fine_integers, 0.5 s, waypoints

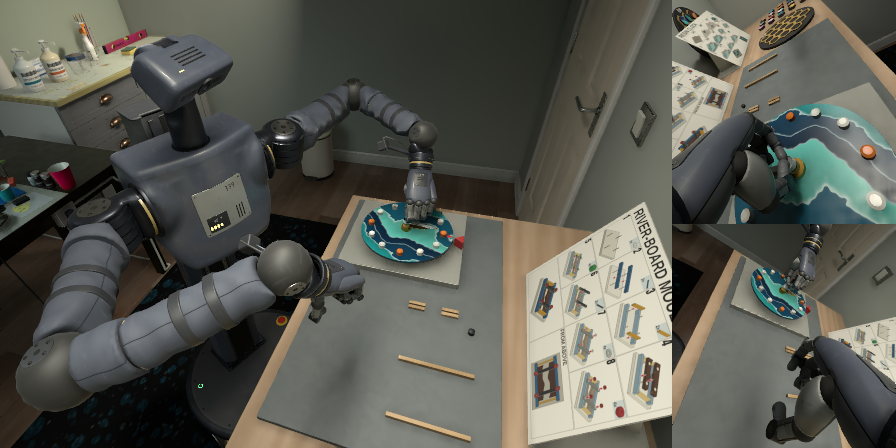R 485 -9 183, 0 0 -100, -10 100 0, 28, tips 16 18 106, 16 77 107, 6 44 74, -10 40 66, -21 39 59. L 382 374 89, -5 -10 -99, -66 75 -4, 0, tips 18 -39 105, 19 -52 106, 7 -44 72, -9 -40 64, -21 -39 58. Base. Camera 816 -305 742, -56 53 -64, 72 69 -5
48509,-892,18338,1547,-31355,-4,2750,1589,1761,10631,1615,7665,10746,604,4357,7409,-1001,3986,6568,-2144,3946,5921,38234,37429,8926,10668,-28649,1158,0,1791,-3916,10487,1926,-5245,10611,665,-4352,7196,-948,-4009,6406,-2126,-3929,5799,0,0,0

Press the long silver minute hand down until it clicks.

48498,-901,18343,1547,-31357,-4,2749,1578,1720,10606,1615,7678,10751,606,4358,7420,-1004,3987,6578,-2124,3944,5950,38206,37354,7850,10731,-28644,1204,20,1765,-3859,10670,1895,-5600,10792,660,-4353,7438,-951,-4009,6626,-2092,-3924,6011,3,0,0
